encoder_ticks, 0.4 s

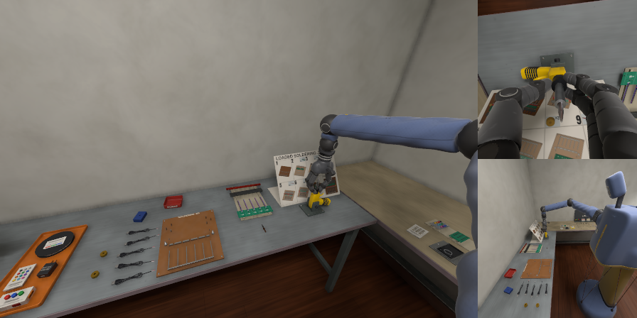R joints 113 62 -122 84 -79 12 29, 768 -647 947, 0 1 -100, 15 99 1, 17, tips 0 -20 176, 15 20 178, -15 18 178. Torso joints 678. Base. Head -16 27. Camera 145 -34 1523, 86 -24 -46, -27 -96 0
3336,2755,655,3002,1147,2182,2374,17,0,-20,176,15,20,178,-15,18,178,678,0,0,2048,1868,2354

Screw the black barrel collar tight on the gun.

3311,2764,699,3004,1124,2163,2893,2,0,-9,172,15,10,175,-15,8,175,676,0,0,2048,1868,2353
